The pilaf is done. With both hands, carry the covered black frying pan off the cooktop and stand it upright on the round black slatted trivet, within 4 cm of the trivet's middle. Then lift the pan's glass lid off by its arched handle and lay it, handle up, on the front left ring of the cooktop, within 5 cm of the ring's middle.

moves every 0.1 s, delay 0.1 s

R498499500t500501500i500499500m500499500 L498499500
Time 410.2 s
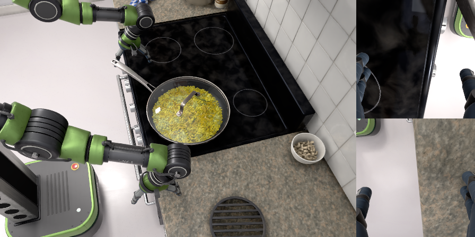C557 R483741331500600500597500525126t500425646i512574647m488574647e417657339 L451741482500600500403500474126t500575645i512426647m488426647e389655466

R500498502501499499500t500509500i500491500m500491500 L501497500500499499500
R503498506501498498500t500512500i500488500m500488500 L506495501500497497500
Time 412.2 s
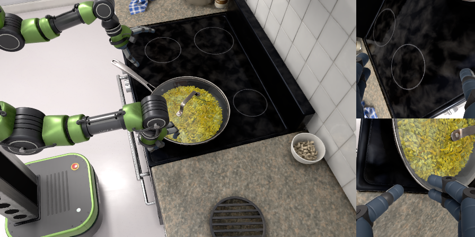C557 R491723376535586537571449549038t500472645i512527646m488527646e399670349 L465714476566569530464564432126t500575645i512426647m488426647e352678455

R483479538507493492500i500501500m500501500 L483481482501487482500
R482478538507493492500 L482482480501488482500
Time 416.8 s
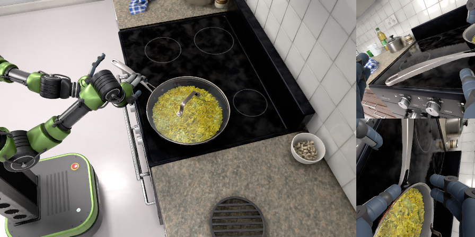C557 R464724431543550575529413541042t500470646i512529647m488529647e376710356 L436724449574502567558550435126t500575645i512426647m488426647e306712458

R499517500e503524501 L499517500e500525500
R499510499e502516501 L499510500e500517500
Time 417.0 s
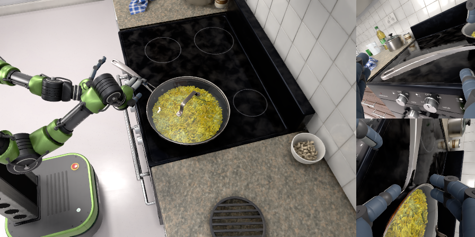C557 R464728431543550575529413541042t500470646i512529647m488529647e376715356 L436728449574502567558550435126t500575645i512426647m488426647e306716458

hold
hold
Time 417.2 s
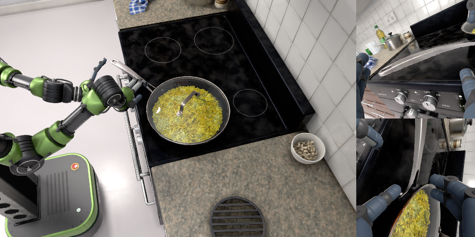C557 R464729431543550575529413541042t500470646i512529647m488529647e376718356 L436730449574502568558550435126t500575645i512426647m488426647e305720458

hold
R504504504 L506501503
R509507509 L513501508
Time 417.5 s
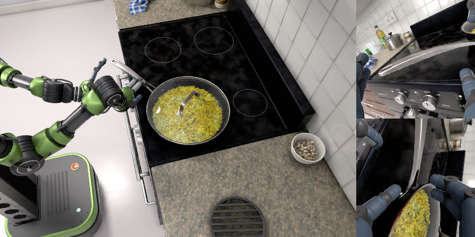C557 R464729431543550575529413541042t500470646i512529647m488529647e376719356 L436730449574502568558550435126t500575645i512426647m488426647e305720458

R513511515 L520502514
R515513519 L523502518500501501500
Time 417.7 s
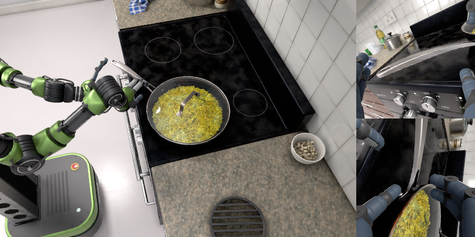C557 R466730432543550575529413541042t500470646i512529647m488529647e377718357 L438730450574502567558549435126t500575645i512426647m488426647e307721457

R514515521 L525501521
R512514521 L524500522
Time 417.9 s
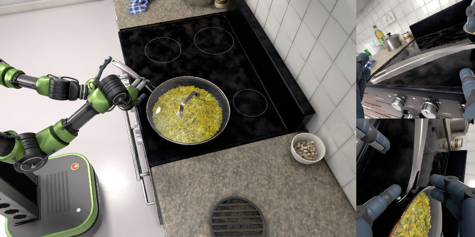C557 R468733436543550575529413541042t500470646i512529647m488529647e380717358 L442731453574502567558550435126t500575645i512426647m488426647e309721455

R510513520 L521500520
R509511517 L517499516
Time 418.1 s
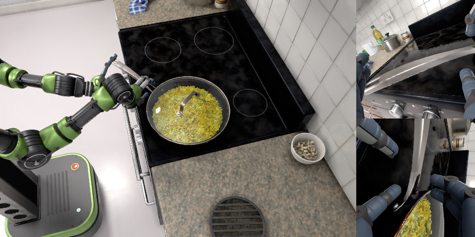C557 R471735439543550575529414541042t500470646i512529647m488529647e382716360 L446731457574503567557550435126t500575645i512426647m488426647e311722453

R507508514 L513500512
R505506510 L510500509
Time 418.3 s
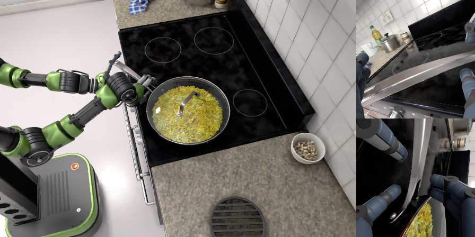C557 R473738443543550575529413541042t500470646i512529647m488529647e384715362 L450731460574503567557550435126t500575645i512426647m488426647e314722452

hold
hold
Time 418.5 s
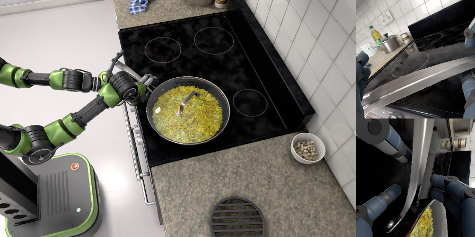C557 R474739445543550575529413541042t500470646i512529647m488529647e385715363 L452731462574503567557550435126t500575645i512426647m488426647e315722451

R499500500500501500500
L499499500
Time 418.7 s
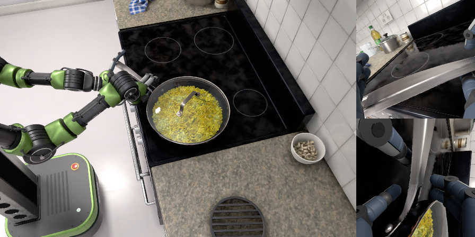C557 R474739446543550575529413541042t500470646i512529647m488529647e385715364 L453731463574503567557550435126t500575645i512426647m488426647e316722451

hold
hold
